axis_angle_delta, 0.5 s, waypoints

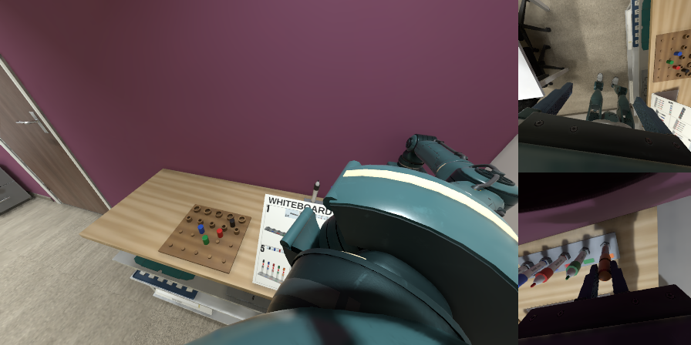R -17 -793 165, 1 0 -100, -94 -35 -1, 21. L 393 140 443, 0 0 -100, 0 -100 0, 110. Base. Head -52 36. Camera 83 -69 630, 50 -64 -59, -79 -62 0

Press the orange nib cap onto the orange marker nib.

right position: 0.0 0.0 -1.5; gripper: 1.1
left position: 0.0 0.0 0.0
base: 0.0 0.0 0.0
